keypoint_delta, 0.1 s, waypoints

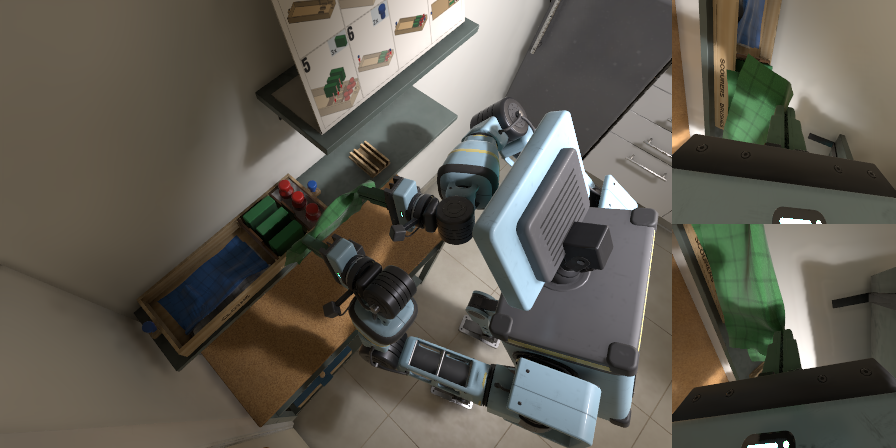R 34 714 427, -79 33 51, -24 -94 24, 2. L -83 715 311, -72 34 61, -25 -94 23, 2. Base. Camera 1978, -4 90 44, 100 4 0

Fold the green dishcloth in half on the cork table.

R499500500500496500502505498 L500499500501506498499497500 B513534500
